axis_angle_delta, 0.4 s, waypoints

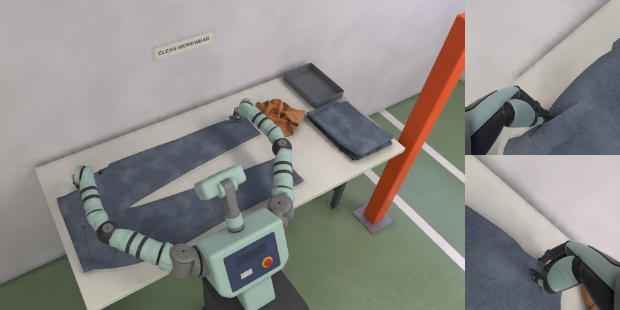R 797 -411 13, 0 0 -100, 95 -30 0, 0, tips 14 36 102, 22 48 104, 4 49 105. L 780 442 14, 0 0 -100, -94 -35 0, 0, tips 11 -43 104, 18 -38 104, 2 -41 105. Base. Camera -541 490 1554, 55 -36 -75, -52 -85 3

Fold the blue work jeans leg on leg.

right position: 0.0 0.0 0.0; rotation: 0.04 0.93 0.36 0.1; thumb: 0.2 2.0 -1.0; index: -0.5 -1.5 -0.7; middle: 0.0 -0.8 -0.3
left position: 0.0 0.0 0.0; rotation: -0.35 0.92 0.18 0.1; thumb: 0.6 -2.7 -1.4; index: -0.3 1.7 -0.9; middle: 0.3 1.2 -0.6
base: 0.0 0.0 0.0
